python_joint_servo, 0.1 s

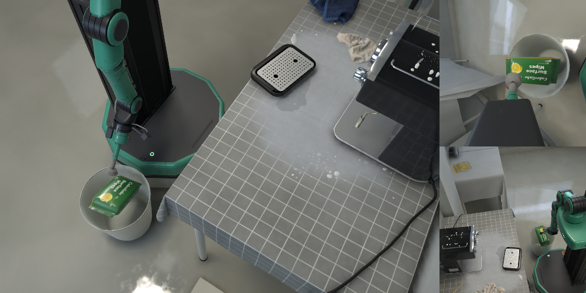R joints 86 114 32 39 1 -47 80, 86 -399 431, 4 -67 -74, -21 72 -66, 40. Torso joints 720. Camera 707 -681 1623, -25 42 -87, 85 52 0
arm.servo_j([1.495, 1.983, 0.556, 0.676, 0.020, -0.813, 1.404])
arm.gripper.move(0.040)
torso.move(0.720)

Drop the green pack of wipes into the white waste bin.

arm.servo_j([1.495, 1.987, 0.559, 0.675, 0.019, -0.823, 1.405])
